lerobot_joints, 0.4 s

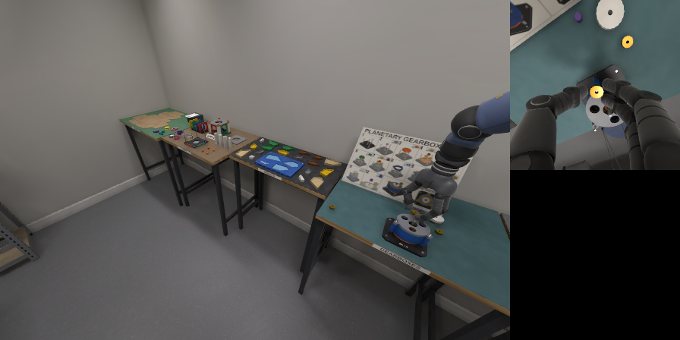R joints -11 132 -25 113 -40 24 -69, 513 -717 96, -1 0 -100, -99 -15 1, 23, tips 0 -24 176, 15 22 178, -15 22 178. Torso joints 580. Base. Camera 141 -24 614, 82 -15 -56, -18 -98 -1
{"j1.pos": -11.4, "j2.pos": 131.9, "j3.pos": -24.8, "j4.pos": 113.1, "j5.pos": -39.8, "j6.pos": 24.2, "j7.pos": -69.3, "grip.pos": 15, "thumb_x.pos": 0.0, "thumb_y.pos": -23.8, "thumb_z.pos": 176.4, "index_x.pos": 15.2, "index_y.pos": 21.7, "index_z.pos": 177.9, "middle_x.pos": -15.2, "middle_y.pos": 22.2, "middle_z.pos": 178.4, "t1.pos": 579.6, "forward.pos": 0.0, "left.pos": 0.0, "turn_left.pos": 0.0}

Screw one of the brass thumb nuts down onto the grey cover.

{"j1.pos": -14.7, "j2.pos": 137.2, "j3.pos": -28.2, "j4.pos": 113.7, "j5.pos": -30.9, "j6.pos": 25.9, "j7.pos": -113.4, "grip.pos": 15, "thumb_x.pos": 0.0, "thumb_y.pos": -24.3, "thumb_z.pos": 176.2, "index_x.pos": 15.2, "index_y.pos": 21.3, "index_z.pos": 177.9, "middle_x.pos": -15.2, "middle_y.pos": 22.3, "middle_z.pos": 178.3, "t1.pos": 579.1, "forward.pos": -0.1, "left.pos": 0.0, "turn_left.pos": 0.0}
